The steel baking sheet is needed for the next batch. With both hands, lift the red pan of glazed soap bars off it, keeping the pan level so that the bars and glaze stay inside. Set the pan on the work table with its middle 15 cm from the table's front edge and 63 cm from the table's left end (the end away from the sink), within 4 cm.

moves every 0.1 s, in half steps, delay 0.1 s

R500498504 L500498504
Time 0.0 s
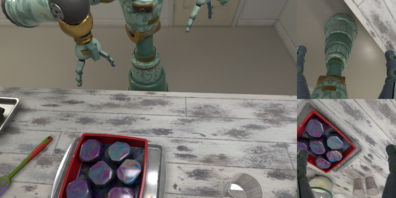C554 R465583329500600500575500566083t500451596i500549597e416559365 L534579373500600500425500434083t500550596i500451597e570544425

R500504504e504508496 L500504504e499514494
R500518504e505530493 L500520504e501536492
R500536502e505546493 L500536502e503556490
R500542502e506552495 L500542502e503562490
R500536504e504548496 L500538504e503556492
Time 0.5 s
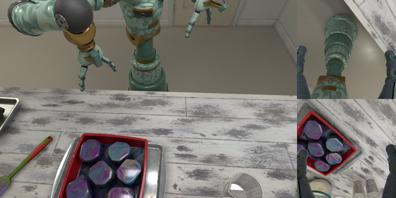C554 R465589328500600500575500566083t500450596i500549597e417565364 L534584373500600500425500434083t500550596i500451597e570551424

R499524506e502532496 L499526506e503542492
Re502514498 Le501522492
Re502502498
Re502500498
Re502500498
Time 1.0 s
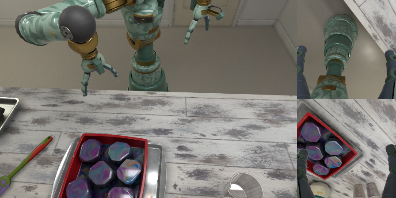C554 R465594329500600500575500566083t500450596i500549597e417572364 L534589373500600500425500434083t500550596i500451597e571560423

Re502500498
hold
hold
R504510498500502500500
R509526489500504500500
R516548476500508500500
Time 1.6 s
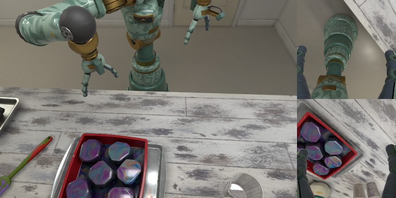C554 R465595328500600500575500566083t500450596i500549597e417572364 L534589373500600500425500434083t500550596i500451597e571560423

R521566468498512500500
R523580466498514500500
R521584466500514500500
R519586468500514500500
R518584474500512500500
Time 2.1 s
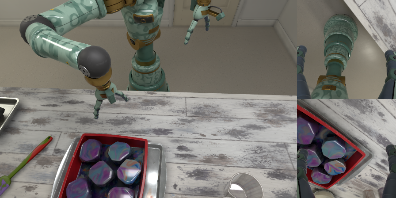C554 R470613319500600500582500557083t500450596i500549597e421573360 L534589373500600500425500434083t500550596i500451597e571560423

R512574483498512500500
R507560489498510500500
R504540498500506500500
R502524502
hold
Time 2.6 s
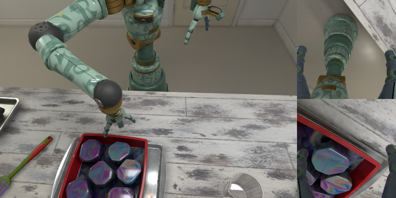C554 R473631314500600500587500549083t500450596i500549597e427576356 L534589373500600500425500434083t500550596i500451597e571560423

hold
hold
R500498502
R500500502
R500512504498502500500
R500524504
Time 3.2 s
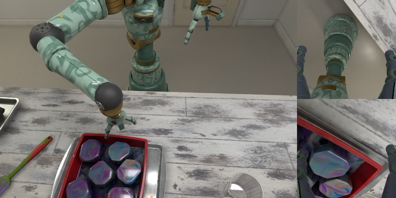C554 R473633314500600500587500549083t500450596i500549597e427577356 L534589373500600500425500434083t500550596i500451597e571560423

R500532502
R500536502500500498500
R500530504e511502493
R500522504
R501510510
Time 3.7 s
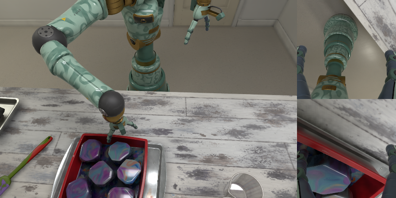C554 R473641314500600500587500549083t500450596i500549597e428578355 L534589373500600500425500434083t500550596i500451597e571560423

R502504518
R501500532
R502498546
R504498564
R508496578t500503502
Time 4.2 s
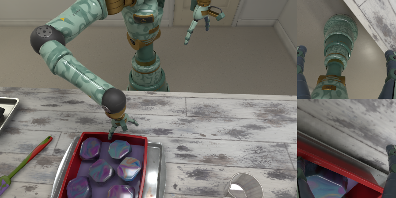C554 R474643319501600499587500549083t500448595i500549597e426578357 L534589373500600500425500434083t500550596i500451597e571560423

R508496584t500504502
R508498584t500505502
R507498576
R506498566
R505498548t500504501
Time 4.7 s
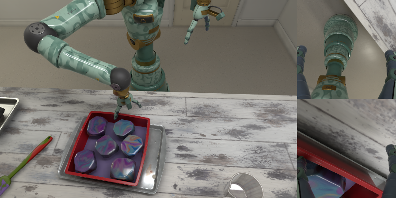C554 R476643339501600499587500549083t500449596i500549597e420578361 L534589373500600500425500434083t500550596i500451597e571560423

R503496530
R501488512
R500474502
R500458500
R500448500t500499500
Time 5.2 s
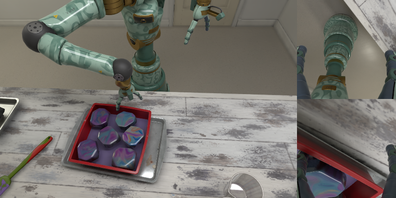C554 R476640345501600500587500549083t500453597i500549597e418578363 L534589373500600500425500434083t500550596i500451597e571560423

R500450500t500498500
R500460502
R500476502t500499500
hold
hold
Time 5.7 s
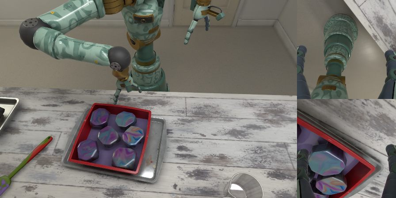C554 R476630345501600500587500549083t500451597i500549597e416577364 L534589373500600500425500434083t500550596i500451597e571560423

hold
hold
R500498504
R501498506
hold
hold
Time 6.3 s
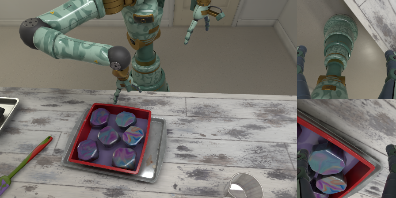C554 R476630345501600500587500549083t500451597i500549597e416577364 L534589373500600500425500434083t500550596i500451597e571560423

hold
R494496497500504498500t500508500i500488500 L496502496496502500500t500491500i500512500
R485494487499506494500t500512500 L489506487492506503500t500488500
R469492475497510488500t500510499i500489499 L475514474486510505500t500489500i500511500
R456490462496516482500t500508499i500490499 L466522461482514506500t500491499i500510499
